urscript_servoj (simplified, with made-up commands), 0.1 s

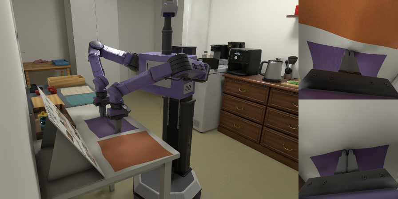R joints 124 50 40 126 -65 -70 11, 400 -207 13, 0 0 -100, -96 29 0, 6. L joints 107 14 59 95 -53 -74 -14, 466 12 13, 0 0 -100, 96 -29 0, 2. Torso joints 659. Base. Camera 1107 788 503, -72 -63 -31, -66 75 1
right: servoj([2.1663, 0.8704, 0.6927, 2.1905, -1.1384, -1.2245, 0.1866])
right: rq_move(239)
left: servoj([1.8702, 0.2473, 1.0351, 1.6601, -0.9299, -1.2984, -0.2384])
left: rq_move(249)
set_torso([0.659])
set_base([0.000, 0.000, 0.0000])

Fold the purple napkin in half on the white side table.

right: servoj([2.1614, 0.8686, 0.6918, 2.1877, -1.1421, -1.2207, 0.1857])
right: rq_move(252)
left: servoj([1.8661, 0.2466, 1.0336, 1.6562, -0.9315, -1.2974, -0.2413])
left: rq_move(246)
set_base([0.000, 0.000, -0.0001])
